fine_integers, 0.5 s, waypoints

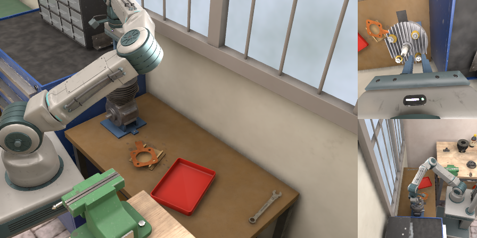R 473 235 284, -1 1 -100, -9 100 1, 22. Base. Camera -38 -881 943, 45 65 -61, 83 -56 2
47280,23472,28383,1489,-31264,-163,2159,0,0,0

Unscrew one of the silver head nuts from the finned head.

47202,23603,28151,-12155,-28876,-75,2159,-1,0,-9
